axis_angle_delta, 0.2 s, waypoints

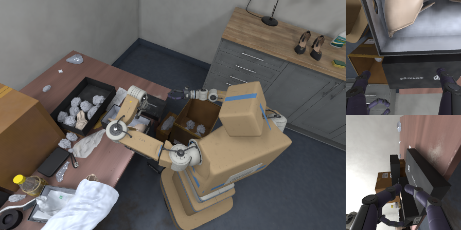R 569 88 116, 39 90 -17, -13 -13 -98, 4, tips 0 -11 146, 0 10 147. L 475 285 119, 26 -27 -93, 71 71 0, 126, tips 0 74 146, 0 -74 147. Camera -174 505 1082, 49 -32 -81, -38 -92 13

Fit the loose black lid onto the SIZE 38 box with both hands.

right position: 1.8 0.4 -7.3; rotation: -0.48 0.87 0.06 0.1; gripper: 0.4; thumb: 0.0 0.0 0.0; index: 0.0 0.0 0.0
left position: 2.4 0.0 -7.1; rotation: 0.47 0.86 0.20 0.1; thumb: 0.0 0.0 0.0
